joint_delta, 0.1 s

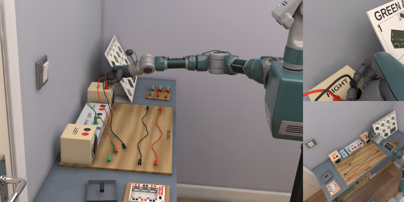R joints 73 55 -76 64 47 -31 98, 775 -412 128, 62 39 -68, 59 -80 8, 1, tips 19 34 106, 19 56 108, 7 45 63, -10 43 55, -22 42 50. Torso joints 651. Base. Camera 379 1306 776, 9 -92 -38, -99 -13 6

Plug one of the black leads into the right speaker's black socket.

R500500500499500501499499t499509495i501492496m500500501r500500500l500500500 B500500500
